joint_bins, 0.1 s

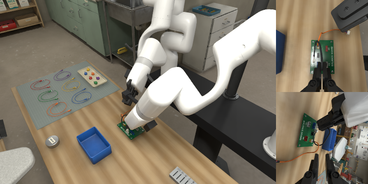R joints 18 -8 5 167 0 -37 -89, 481 -151 98, 78 33 -53, 49 20 85, 15. L joints 42 19 -11 107 42 45 -85, 526 -51 63, 0 -49 -87, -100 0 1, 3. Camera 812 365 626, -46 -62 -63, -79 62 -4

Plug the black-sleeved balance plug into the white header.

128 128 128 128 128 128 128 43 128 127 129 129 129 129 128 0
